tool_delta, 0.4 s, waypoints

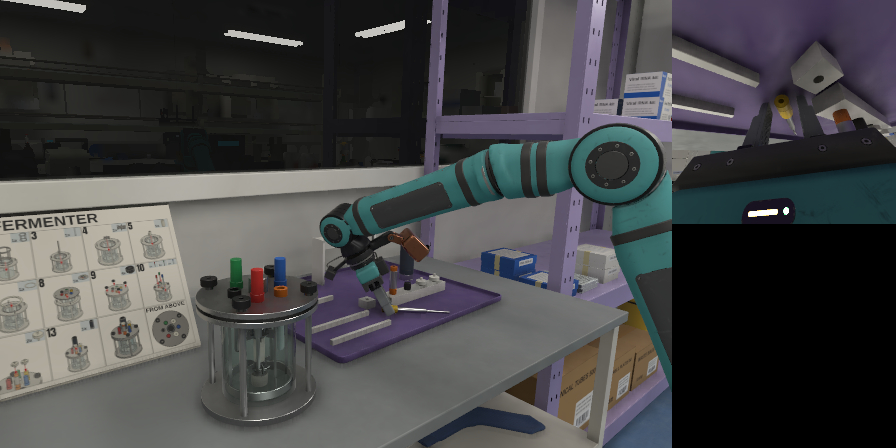R 129 392 1030, 50 87 0, 0 0 100, 35. Base. Camera 1212, 0 19 98, 100 -2 0

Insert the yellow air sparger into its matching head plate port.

R500500500500500500465 B500499500
